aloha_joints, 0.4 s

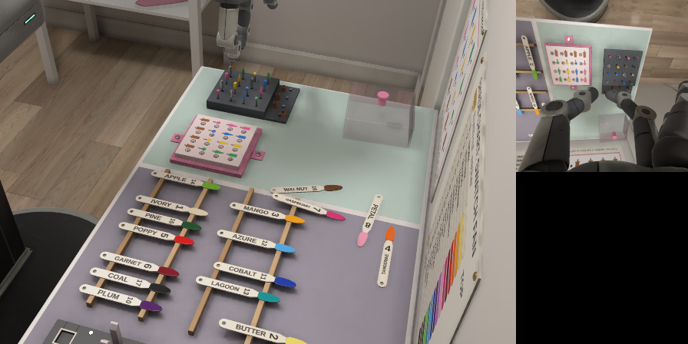R joints -10 21 8 112 -12 53 -87, 528 167 174, 0 8 -100, 1 100 8, 11, tips 0 -19 176, 30 125 157, 0 16 178, -30 125 157. Torso joints 759. Base. Camera 799 -741 739, -18 71 -68, 96 26 3
[-0.180, 0.373, 0.141, 1.956, -0.210, 0.924, -1.515, 0.07, 0.000, -0.019, 0.176, 0.030, 0.125, 0.157, 0.000, 0.016, 0.178, -0.030, 0.125, 0.157, 0.759, 0.000, 0.000, 0.000]

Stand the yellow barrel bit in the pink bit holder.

[-0.216, 0.403, 0.134, 1.975, -0.194, 0.858, -1.418, 0.08, 0.000, -0.019, 0.176, 0.030, 0.125, 0.156, 0.000, 0.016, 0.178, -0.030, 0.125, 0.156, 0.759, 0.000, 0.000, 0.000]
